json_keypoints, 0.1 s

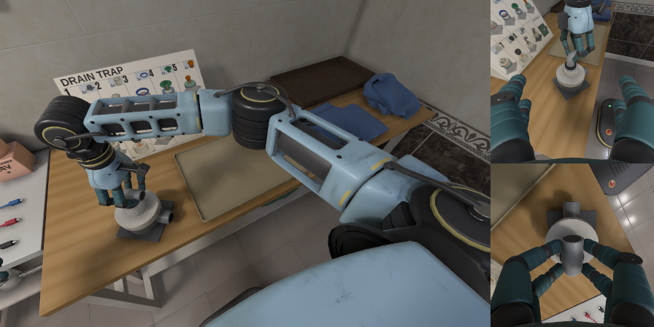R 471 69 957, 0 0 -100, -77 63 0, 21, tips 18 -18 129, 19 19 129, -19 18 130, -19 -18 130. L 428 272 1049, 23 -85 -47, -96 -26 0, 112, tips 19 66 131, 19 -66 131, -19 -66 131, -19 66 131. Base. Head -32 52. Camera 112 -39 1388, 53 -33 -78, -53 -85 0
{"right": {"points": [471.2, 68.4, 1076.7, 486.7, 55.9, 956.7, 455.3, 81.5, 956.8], "thumb": [18.3, -18.3, 129.1], "index": [18.6, 18.5, 129.5], "middle": [-18.6, 18.3, 129.9], "ring": [-18.6, -18.1, 130.0]}, "left": {"points": [400.0, 374.3, 1105.2, 364.4, 254.9, 1048.4, 491.5, 289.6, 1048.7], "thumb": [18.6, 66.1, 131.1], "index": [18.6, -66.1, 131.0], "middle": [-18.6, -66.1, 130.9], "ring": [-18.6, 66.1, 131.0]}, "base": [0.0, 0.0, 0.000], "head": [-0.554, 0.901]}

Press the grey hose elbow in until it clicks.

{"right": {"points": [473.6, 70.0, 1079.0, 483.0, 61.2, 959.0, 463.2, 77.4, 959.0], "thumb": [18.1, 9.7, 114.9], "index": [18.6, -22.9, 101.6], "middle": [-18.6, -23.2, 101.0], "ring": [-18.6, 23.6, 101.0]}, "left": {"points": [403.2, 375.3, 1104.2, 367.5, 255.9, 1047.6, 494.6, 290.6, 1047.5], "middle": [-18.6, -66.2, 130.9], "ring": [-18.6, 66.2, 131.0]}, "base": [-0.1, 0.0, 0.000]}
